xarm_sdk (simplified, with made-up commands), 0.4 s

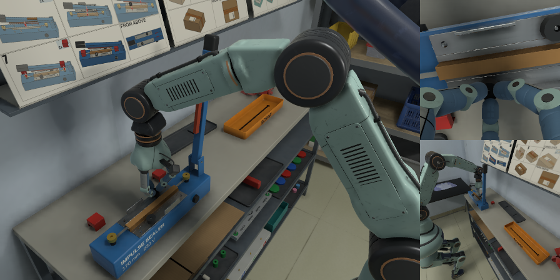R 503 93 931, 1 0 -100, 64 77 0, 9, tips 0 -12 144, 11 7 145, -11 7 145. Base. Camera 50 498 1489, 47 -68 -57, -82 -58 1
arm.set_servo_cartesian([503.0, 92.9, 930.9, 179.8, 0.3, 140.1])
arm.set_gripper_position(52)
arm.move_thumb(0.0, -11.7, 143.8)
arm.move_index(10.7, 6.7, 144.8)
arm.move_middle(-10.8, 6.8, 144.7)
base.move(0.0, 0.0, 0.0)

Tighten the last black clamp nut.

arm.set_servo_cartesian([502.3, 92.3, 927.9, 179.9, 0.1, 85.5])
arm.set_gripper_position(0)
arm.move_thumb(0.0, -4.2, 140.2)
arm.move_index(-3.4, -1.9, 136.2)
arm.move_middle(2.9, -1.9, 136.1)
